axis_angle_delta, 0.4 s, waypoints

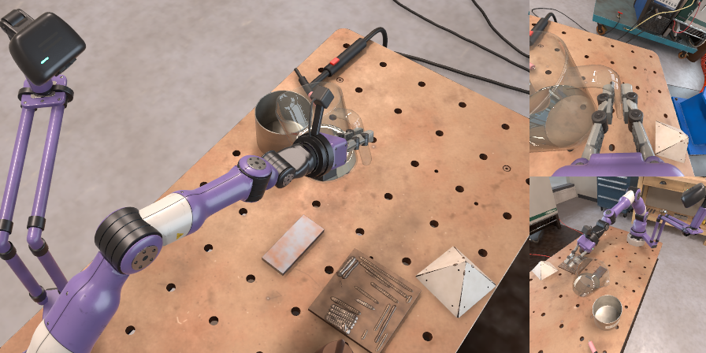R 487 350 202, 75 53 -40, 66 -65 37, 9. Camera 263 -277 1001, 6 58 -82, 99 -12 -1

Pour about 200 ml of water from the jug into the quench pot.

position: 2.7 3.5 0.8; rotation: -0.63 -0.73 0.27 15.5; gripper: 0.0
